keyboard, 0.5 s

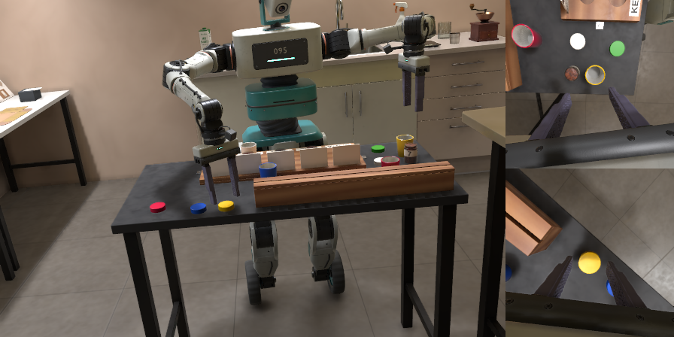R -144 601 1342, 6 99 -8, -84 0 -54, 66. L 493 458 1622, 0 100 0, -17 0 99, 74. Base. Camera 642, -4 36 93, 99 10 0

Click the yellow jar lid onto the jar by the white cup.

R> a1 f19 w1
